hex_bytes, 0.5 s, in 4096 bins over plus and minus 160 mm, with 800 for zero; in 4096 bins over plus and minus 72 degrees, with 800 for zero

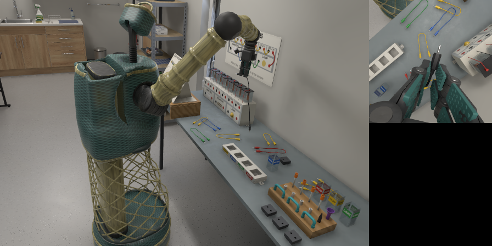R 393 513 1674, -5 100 4, 53 -1 85, 12. Base. Camera 957, 2 46 89, 100 -5 0

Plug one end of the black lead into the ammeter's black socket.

814800766800800800FF4800800800
